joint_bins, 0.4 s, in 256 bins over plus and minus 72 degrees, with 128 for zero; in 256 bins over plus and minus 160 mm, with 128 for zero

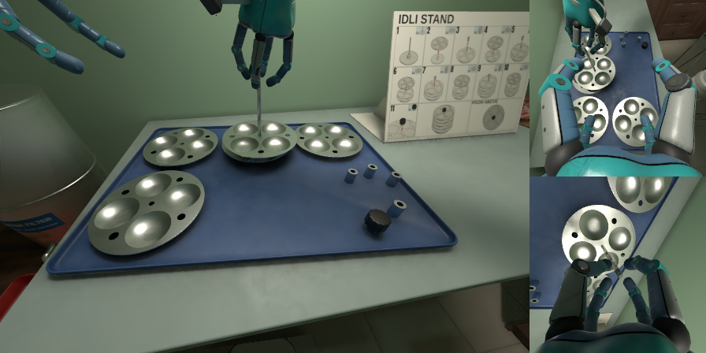R joints 75 27 -58 88 63 -86 88, 532 -37 174, 30 15 -94, 91 -33 24, 28, tips 0 -20 123, 21 0 123, 0 21 123, -21 0 123. L joints 55 63 -43 108 -63 62 -89, 439 142 258, -1 -79 -62, -72 -43 55, 114, tips 0 64 123, 64 0 123, 0 -63 123, -63 0 123. Torso joints 487. Base. Head -6 42. Camera 160 -9 257, 74 -8 -67, -10 -99 0

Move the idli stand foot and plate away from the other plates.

127 127 127 127 127 129 127 23 128 133 128 123 128 128 128 123 128 132 128 128 128 128 128 128 128 128 128 230 128 128 128 128 128 128 128 128 128 128 128 128 128 128 128 128 128 128
